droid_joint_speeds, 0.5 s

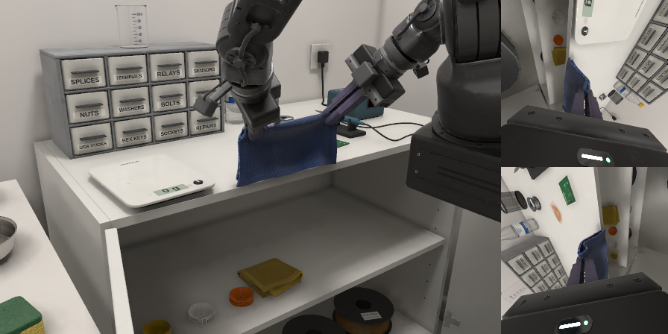R joints -55 37 -3 137 -123 35 71, 399 120 913, 64 27 -72, -75 0 -66, 5. L joints 127 39 86 139 -13 21 -145, 397 309 915, 58 -45 -67, 76 0 65, 6. Torso joints 575. Camera -247 758 1130, 77 -53 -34, -57 -82 0

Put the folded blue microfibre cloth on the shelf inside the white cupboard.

[-0.04, -0.22, -0.13, -0.08, 1.03, -0.51, -0.98, 1.00, 0.04, -0.02, 0.29, -0.03, -0.58, 0.39, 0.95, 1.00, -0.003]
